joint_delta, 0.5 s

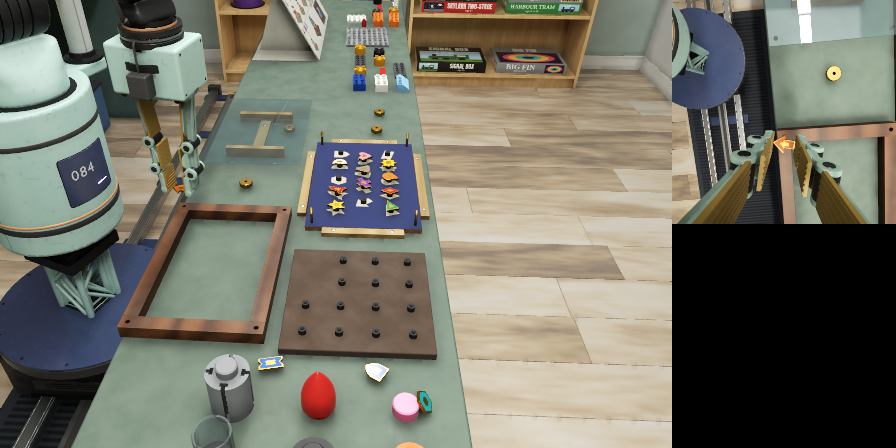R joints 13 25 140 0 16 68, 497 -110 78, -1 0 -100, 99 15 -1, 30. Torso joints 16. Base. Camera 1082 -745 589, -33 73 -60, 91 42 0

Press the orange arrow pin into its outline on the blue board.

R441518421504557437470 B500500500
